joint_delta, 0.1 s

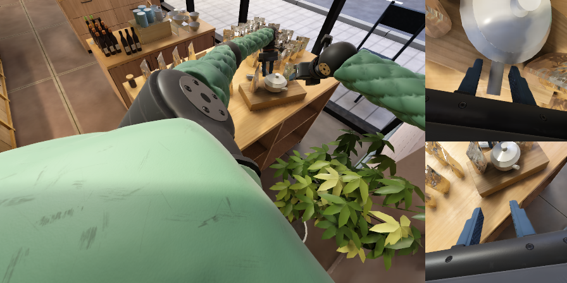R joints 86 -14 -94 87 64 -49 34, 572 569 349, 16 66 -74, 97 -24 0, 42. L joints 48 59 -36 30 85 -99 -114, 683 929 106, -5 -46 -89, -97 -19 16, 42. Torso joints 931. Camera 87 84 779, 16 56 -82, 96 -29 -1

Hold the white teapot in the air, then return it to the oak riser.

L533508498491485473497500
